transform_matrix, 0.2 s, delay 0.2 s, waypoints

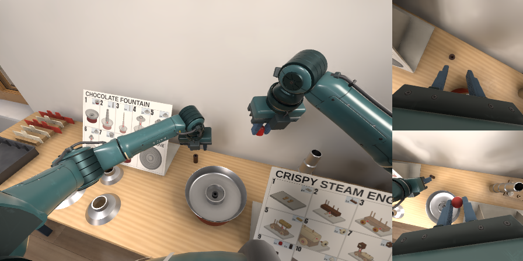R 526 -35 1100, 31 14 -94, 38 -93 -1, 24. L 577 160 916, 35 0 -94, 22 -97 9, 42. Base. Head 17 41. Camera 110 25 1432, 72 22 -66, 29 -96 0
right matrix: 0.874 0.378 0.305 0.526 0.353 -0.926 0.137 -0.035 0.334 -0.012 -0.942 1.100; gripper: 0.024
left matrix: 0.909 0.223 0.353 0.577 0.239 -0.971 -0.003 0.160 0.342 0.087 -0.936 0.916; gripper: 0.042
base: 0.000 0.000 0.000
head: 0.299 0.722

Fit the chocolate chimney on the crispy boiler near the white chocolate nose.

right matrix: 0.874 0.375 0.309 0.528 0.351 -0.927 0.133 -0.036 0.337 -0.008 -0.942 1.100; gripper: 0.019
left matrix: 0.855 0.381 0.353 0.584 0.355 -0.925 0.136 0.165 0.378 0.009 -0.926 0.864
head: 0.298 0.722
